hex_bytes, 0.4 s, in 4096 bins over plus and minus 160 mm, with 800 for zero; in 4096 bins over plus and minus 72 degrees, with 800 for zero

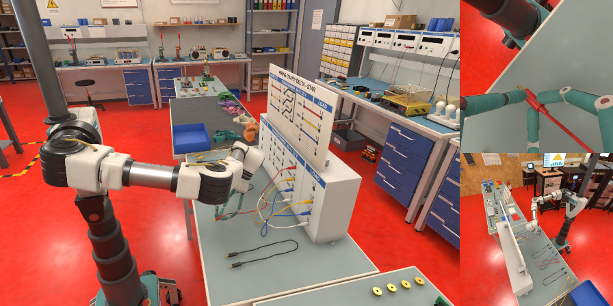R -46 766 845, -48 85 -22, 77 52 37, 15, tips 0 -20 200, 10 1 196, -10 1 196. Base. Camera 1619, -1 48 88, 100 1 0

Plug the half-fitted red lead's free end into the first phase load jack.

5C08B83E151A72069BF06800800800800800800800800800800800800
